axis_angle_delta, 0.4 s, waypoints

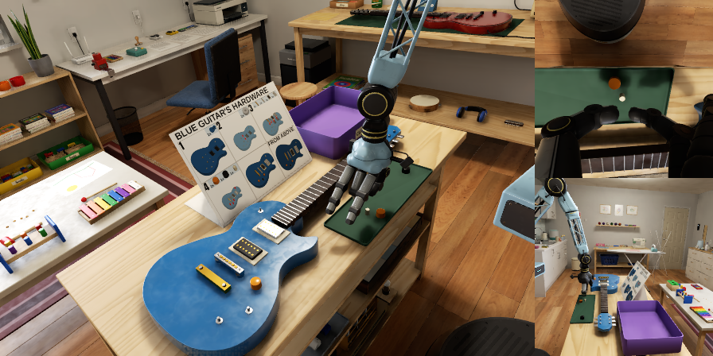R 490 196 65, -1 7 -100, -14 99 7, 13, tips 0 -20 158, 30 125 157, 0 17 160, -30 125 157. Camera -12 812 698, 70 -43 -57, -59 -80 -12

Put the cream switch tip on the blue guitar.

position: -0.1 0.0 -4.4; rotation: 0.35 -0.33 -0.87 0.5; gripper: 1.4; thumb: 0.0 0.0 0.1; middle: 0.0 0.0 0.0; ring: 0.0 0.0 0.0
